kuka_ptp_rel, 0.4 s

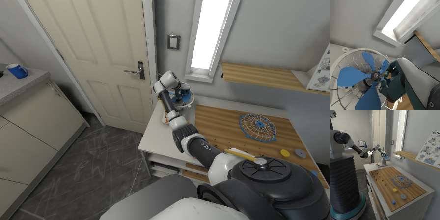R joints 41 7 66 -35 -92 64, 571 -410 170, -3 -11 -99, 26 -96 9, 1, tips 19 35 107, 19 57 107, 6 45 63, -10 43 56, -22 42 51. Torso joints 385. Base. Head -26 47. Camera 72 -39 705, 60 -30 -74, -44 -90 1

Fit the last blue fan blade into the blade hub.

PTP_REL {A1 -0.27, A2 -0.10, A3 -1.29, A4 -0.04, A5 1.22, A6 0.95}
GRIP(0.0)
